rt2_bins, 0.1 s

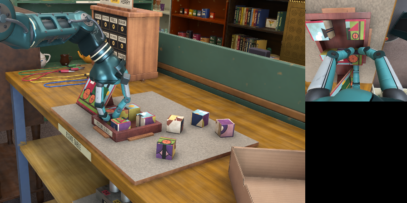R 348 193 53, 3 0 -100, -99 17 -3, 32, tips 0 -14 153, 12 7 152, -38 22 153. Base. Camera 241 -718 406, 23 92 -33, 97 -22 4

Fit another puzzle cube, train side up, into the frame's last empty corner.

0 127 128 128 128 128 128 225 128 128 128 128 128 128 128 128 128 128 128 128
